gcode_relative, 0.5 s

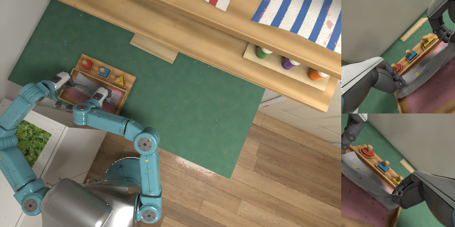R 602 26 946, 0 0 -100, 94 -35 0, 0, tips 16 41 122, 22 55 125, 4 55 124. L 660 198 955, 0 0 -100, -94 35 0, 0, tips 14 -43 123, 23 -43 123, 4 -48 126. Base. Camera 437 -305 1932, 11 0 -99, 6 -100 0

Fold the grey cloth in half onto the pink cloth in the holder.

T1 G91 G1 X28.0 Y-10.5 Z30.4
T2 G91 G1 X39.0 Y-14.8 Z39.5
